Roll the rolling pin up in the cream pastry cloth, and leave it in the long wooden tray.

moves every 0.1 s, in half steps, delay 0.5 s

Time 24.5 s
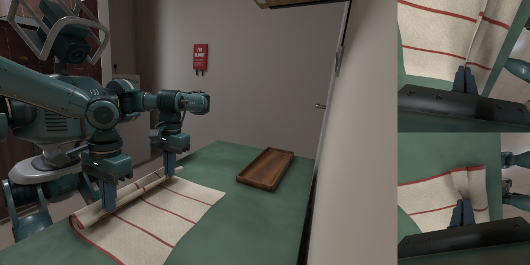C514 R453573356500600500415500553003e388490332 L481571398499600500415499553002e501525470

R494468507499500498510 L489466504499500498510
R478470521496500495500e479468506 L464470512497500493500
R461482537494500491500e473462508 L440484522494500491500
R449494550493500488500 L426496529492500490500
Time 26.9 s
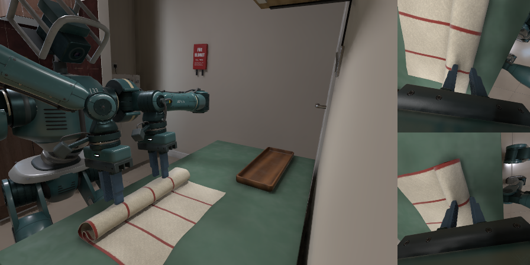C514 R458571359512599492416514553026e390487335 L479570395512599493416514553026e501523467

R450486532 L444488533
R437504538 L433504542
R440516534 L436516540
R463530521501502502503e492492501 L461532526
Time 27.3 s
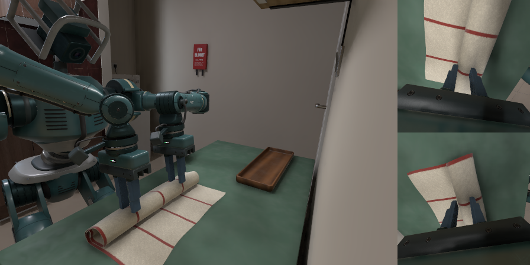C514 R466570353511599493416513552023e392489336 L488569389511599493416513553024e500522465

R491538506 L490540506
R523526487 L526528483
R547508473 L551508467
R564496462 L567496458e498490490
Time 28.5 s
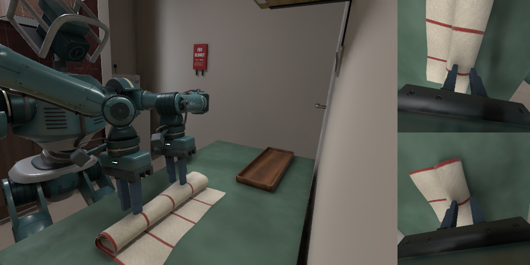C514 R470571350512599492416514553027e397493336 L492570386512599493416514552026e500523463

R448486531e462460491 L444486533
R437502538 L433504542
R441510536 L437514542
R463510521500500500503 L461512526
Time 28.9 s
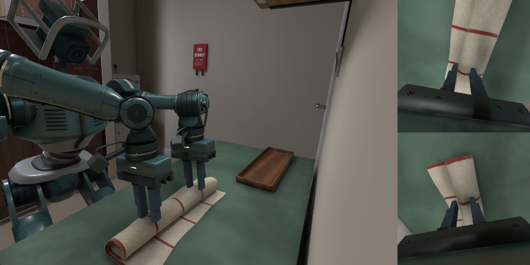C514 R478569345511599493416513553024e401496338 L502569381510599493416512553023e499522459

R488504507 L486504508501500502503
hold
L500502500
hold
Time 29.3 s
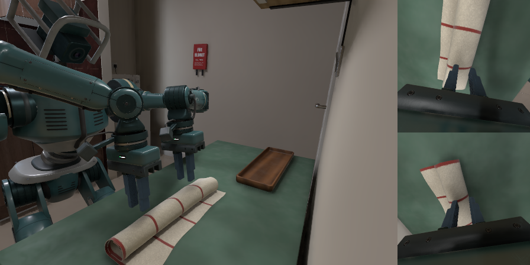C514 R468568352511599493416513553024e393489336 L490567387512599493416514553024e500522465

hold
hold
R506520498500498500500 L499518503
R516536492 L503534501499500498500
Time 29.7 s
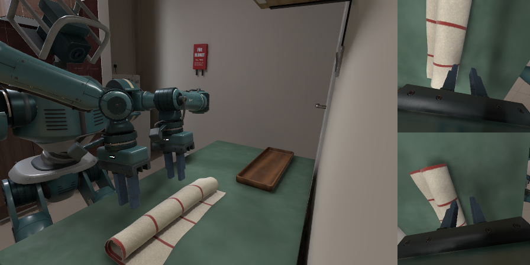C514 R465569354512599493416514553027e392488336 L487568390511599493416513553027e501522465

R535526480 L525526486e499506498
R550506469e530524510 L550506468e495496483
R562494461 L567494458e494492474
R569498458 L574492454
R569506458 L578496452
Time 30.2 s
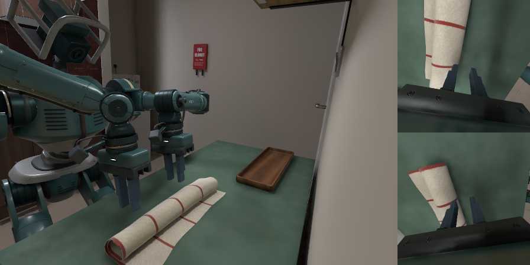C514 R466572353512599493416513552027e394491335 L487572390512599493416514553027e501524466

R567508458 L576502453
R560508466 L566502461
R549502472500500500497 L554498468499498498497
R529490482 L531480481499500498509
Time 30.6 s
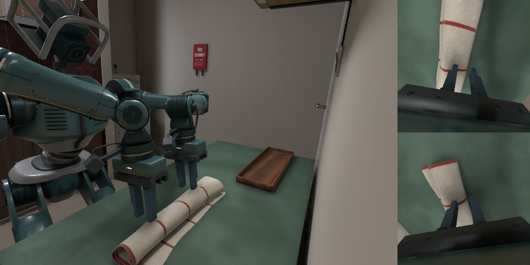C514 R479571345512599492416514552027e401496338 L500571382512599492416514552026e499523460

R507480497 L507472495
R476478516 L472474515
R450486531 L444486533
R437502536 L433504543e516498547
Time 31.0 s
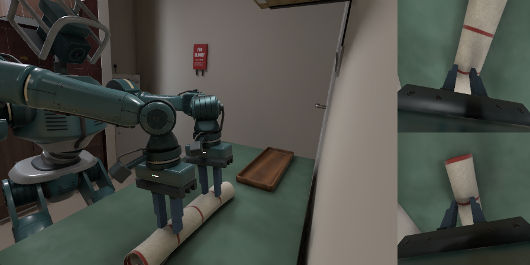C514 R491570338511599493416514552026e411505344 L513570373512599492416514552024e496523451

R441514536 L436520540
R464530523 L460534524
R491540506 L490542506
R521528487 L523528487
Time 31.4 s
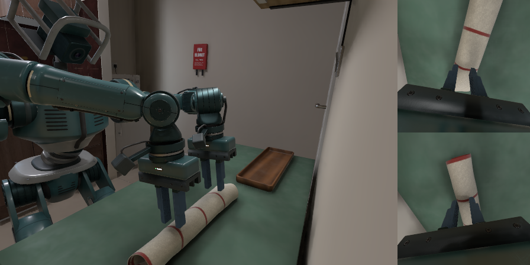C514 R487567340512599492416514552024e407500342 L509565376512599492416514553026e498521454

R542508475 L547508471
R554496468 L561496463
R557498465500500500503 L564494462
R553506466501498502503 L561496463
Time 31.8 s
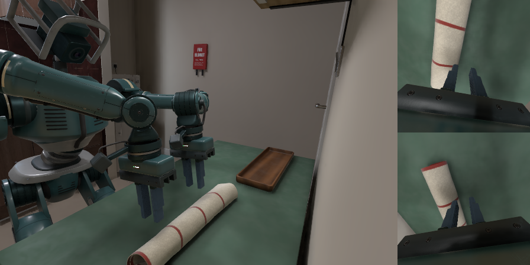C514 R479572345512599492416514552024e402498338 L501571381513599492416515552026e499523460

R545508474 L554500468
R525494486 L534488482
R507480497 L512474493
R493474498 L497472493
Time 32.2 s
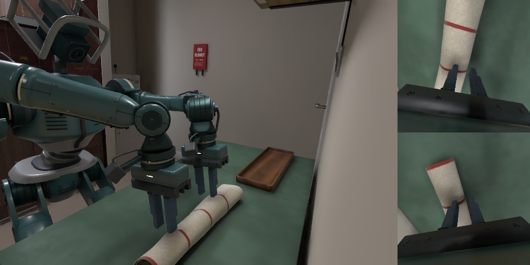C514 R490571339512599492416515552024e409504342 L512571374512599492416514553025e497524452

R481476495 L488480485500500500540
R459480484e461460466 L476490466503498503540e478484461
R437476477501500502500 L466492451504498505540
R421472473 L458490441504500505540
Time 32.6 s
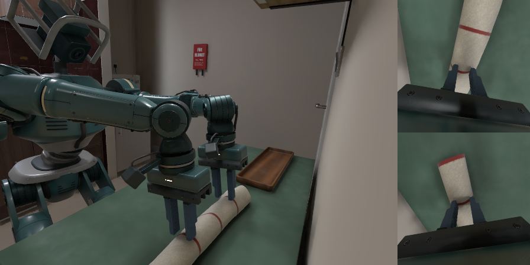C514 R496569335511599493415513552027e415509348 L519568370512599493416514552026e494522446

R415474471503500503500 L458492441504500505540
R413474470 L466496453501500504500
R413474470501500504500 L477498468501500502500
R416474473502500506500 L490500485
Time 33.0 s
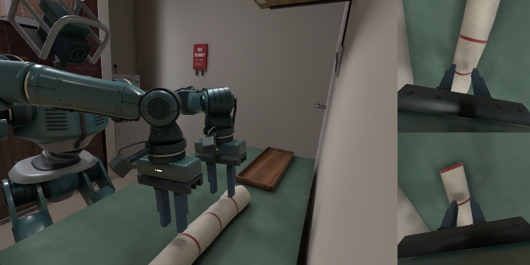C514 R487564332511599493415513552027e407501341 L514565363510599494415511552044e490519438

R421478473
R438484479e447482484
R461488488 L501500502
R483494494501500502500
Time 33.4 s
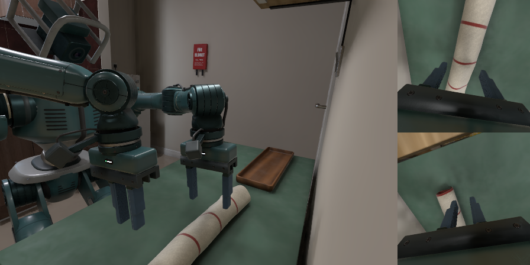C514 R469559326510599494415512552027e389494331 L507564353506600496415507552080e480518426

hold
hold
hold
L500508500
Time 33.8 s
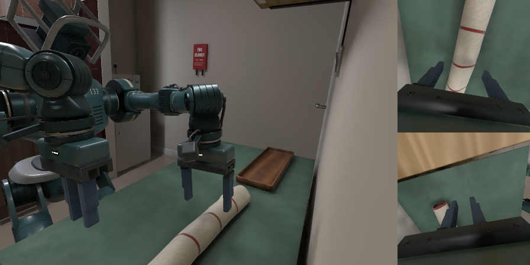C514 R456555322508600495415510552027e377490327 L507564353506600496415507552084e479519425

L501520502501502502500
R500500500 L503534501
L503544501498502501500
L502548499
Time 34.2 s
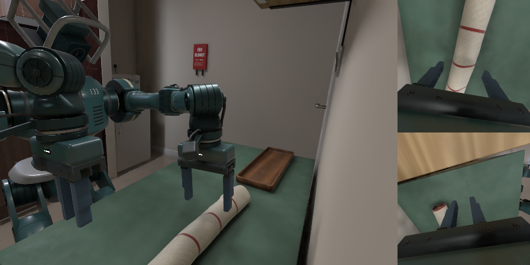C514 R455555322508600496415509552027e377490326 L507564353506600496415507552084e479518426

L504544499500502500500
L502534499
L502522499
L502512499
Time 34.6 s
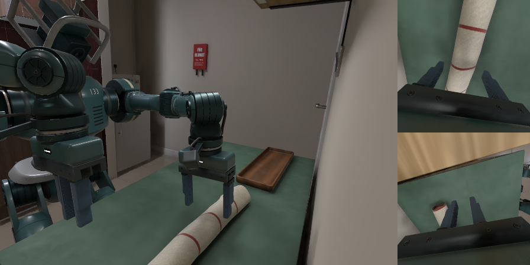C514 R455555322508600496415509552027e377490326 L507571353505600496416507553084e480522426

hold
hold
L500498500500500500460
L500498500500500500460
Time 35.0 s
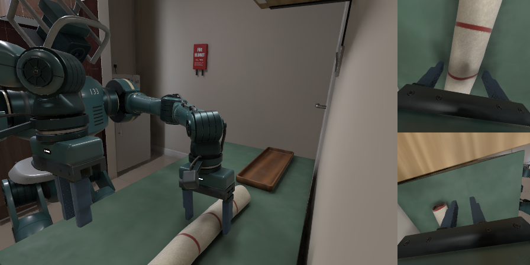C514 R455555322508600496415509552027e377490326 L508578353505600496416507554084e481526426

L500500500500500500460
L500500500500500500460
L500500500500500500490
L500500500500500500490
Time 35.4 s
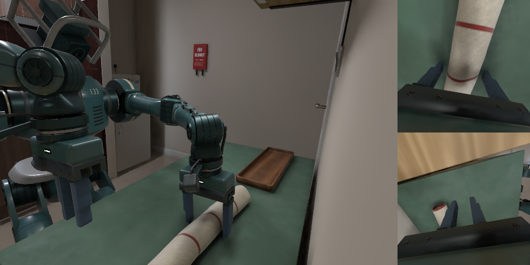C514 R455555322508600496415509552027e377490326 L508579353505600496416507554082e480526426

L500500500500500500490
L500500500500500500490
L498500501500500500490
L498500501500500500490
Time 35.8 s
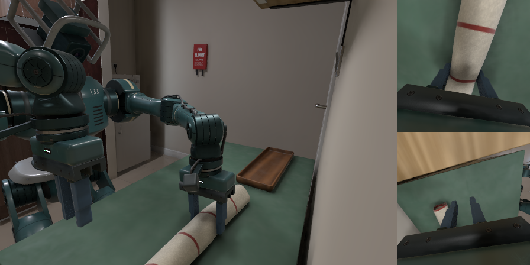C514 R455555322508600496415509552027e377490326 L508579353505600496416507554054e480526426

L500500500500500500490
L500500500500500500490
L500500500500500500490
hold
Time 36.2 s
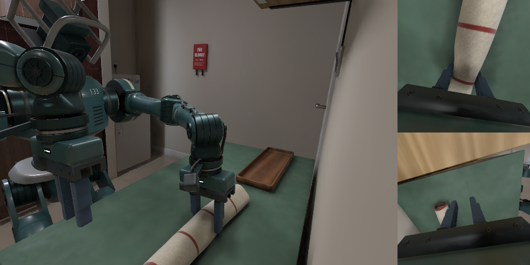C514 R455555322508600496415509552027e377490326 L507578353506600496416507554043e481526426

hold
L501488502
L503472503
L507452508
L512440519e514464514
L526450539e532470537
L541470559e545484555
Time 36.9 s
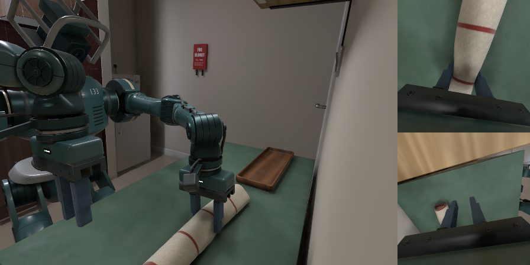C514 R455555322508600496415509552027e377490326 L507578353506600496416507554043e481526426

L553488576e552498572
L558496582e549500580
L560498586500498500500
L560498588
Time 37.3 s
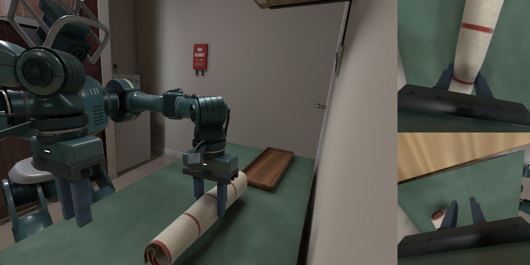C514 R455555322508600496415509552027e377490326 L511567357506600496416507554043e484520430

L562498587
L562498585
L560498586
L560500588e515498565
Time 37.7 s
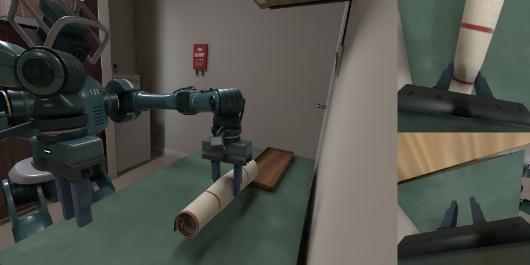C514 R455555322508600496415509552027e377490326 L523566374506600496416508554043e494520447

L560500588e511496560
L562498587e508498553
L562498585e504502548
L560496586e502500544
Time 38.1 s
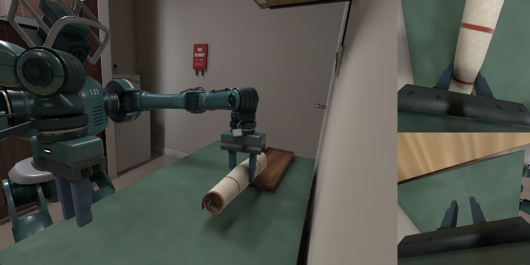C514 R455555322508600496415509552027e377490326 L536566393506600496416508553043e500522462

L560496588e502500538
L562496585e502498527
L559500584e499498524
L558502582
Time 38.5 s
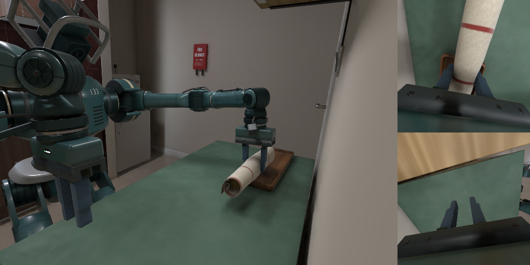C514 R455555322508600496415509552027e377490326 L549566412506600496416508553043e502521474

L553504576501498497500
L545506564
L531508546502500499500
L520506529
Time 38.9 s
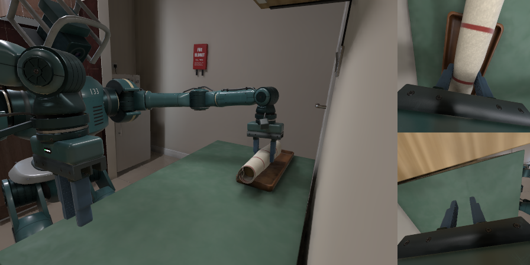C514 R455555322508600496415509552027e377490326 L562566430506600495416508553043e502521481

L510502513
hold
hold
hold
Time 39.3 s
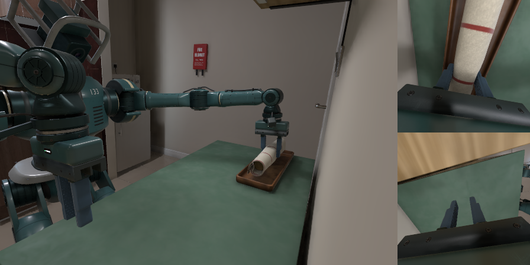C514 R455555322508600496415509552027e377490326 L572568444507600496416508553043e502522481

L500512500
L501526502
L499534503
L495532504
L493524503
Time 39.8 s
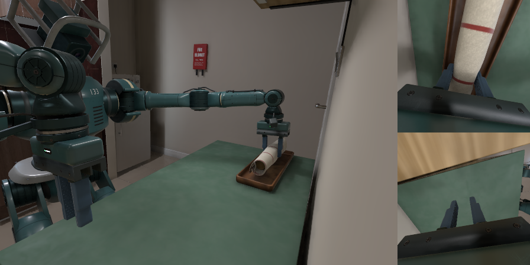C514 R455555322508600496415509552027e377490326 L573568446507600496416508553043e502522480

L494514502
L496506501
hold
hold
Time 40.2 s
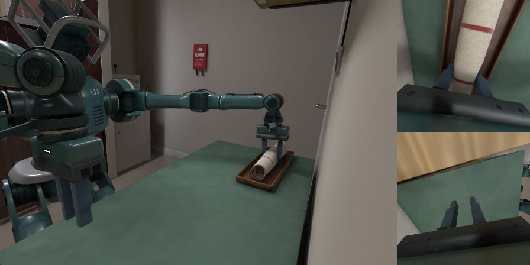C514 R455555322508600496415509552027e377490326 L573574446507600496416508553043e502525482

L498502501500500500534
L498500501
L501488502
L498472501
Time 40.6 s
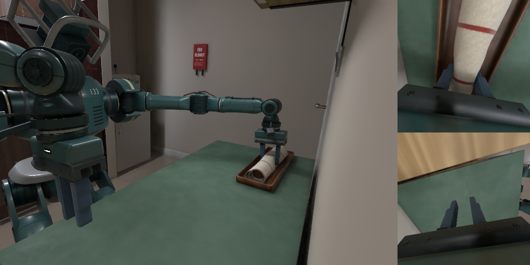C514 R455555322508600496415509552027e377490326 L572577447508600496416509553043e502526484

L496452501
L491438506
L481428512e497464525
L469426519
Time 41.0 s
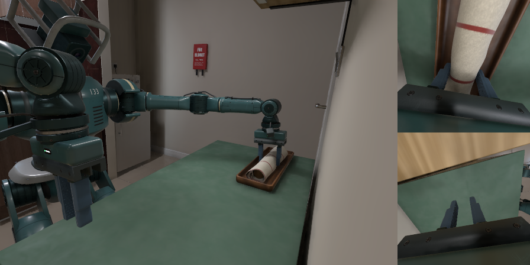C514 R455555322508600496415509552027e377490326 L572577447508600496416509553063e502526485

L459426527
L453432529
L460448524499500503500
L472466515
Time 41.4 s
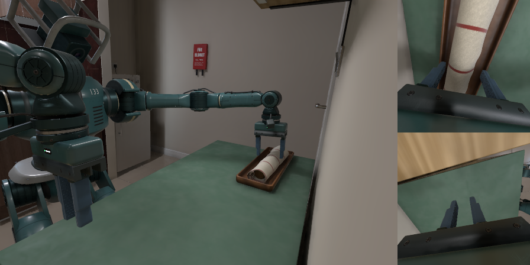C514 R455555322508600496415509552027e377490326 L571566448508600496416509553077e501521488

L488484507
L496494501
hold
hold
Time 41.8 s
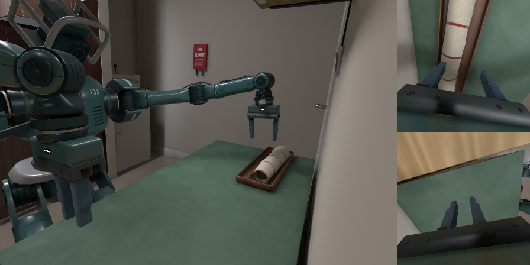C514 R455555322508600496415509552027e377490326 L562550453508600496416509553077e499516499

hold
hold
hold
hold
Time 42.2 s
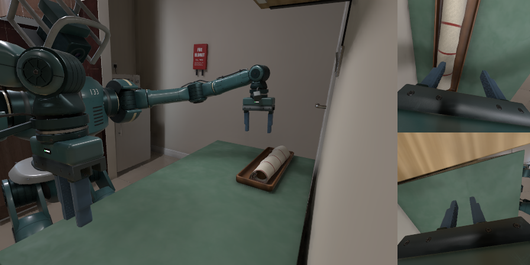C514 R455555322508600496415509552027e377490326 L560547455507600495416509553077e499516500

hold
hold
hold
hold
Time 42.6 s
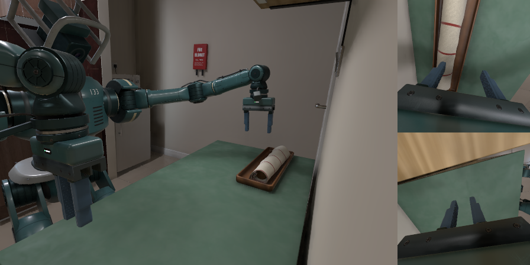C514 R455555322508600496415509552027e377490326 L559547455507600495416508553077e499516500

hold
hold
hold
hold
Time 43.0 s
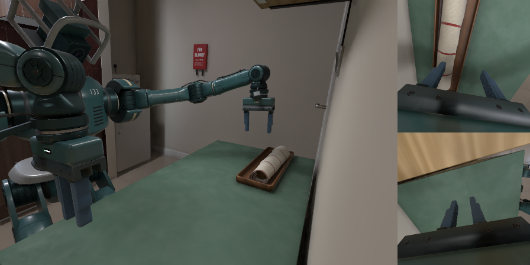C514 R455555322508600496415509552027e377490326 L559547455507600495416508553077e499516500

done
